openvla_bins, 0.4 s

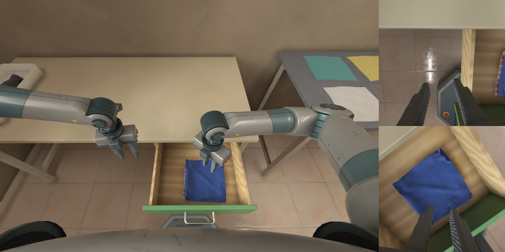R 82 163 671, 5 63 78, 71 52 -47, 30. L -245 117 675, 1 59 81, 99 -13 9, 45. Base. Head 0 55. Camera 1499, 0 -57 -82

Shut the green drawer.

120 163 108 122 163 169 59 104 111 129 130 125 123 96 128 128 128 128 128
